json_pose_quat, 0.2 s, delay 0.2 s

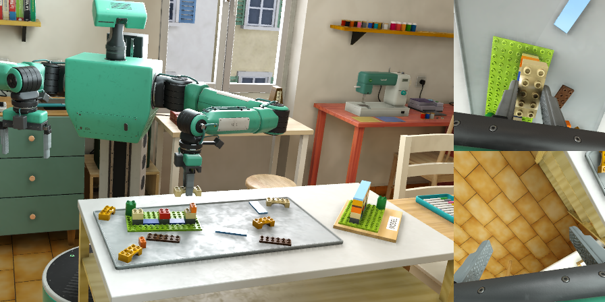R 633 -87 1000, 0 1 -100, 0 100 1, 110. L 540 372 906, 0 0 -100, 93 36 0, 31. Base. Camera 2073 569 1514, -95 -6 -29, -9 99 9
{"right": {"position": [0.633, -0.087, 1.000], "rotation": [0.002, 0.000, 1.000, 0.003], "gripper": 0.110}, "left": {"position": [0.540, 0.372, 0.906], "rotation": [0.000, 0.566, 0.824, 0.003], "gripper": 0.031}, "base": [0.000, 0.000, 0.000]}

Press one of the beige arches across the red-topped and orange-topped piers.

{"left": {"position": [0.545, 0.340, 0.864], "rotation": [0.000, 0.584, 0.812, 0.002], "gripper": 0.000}}
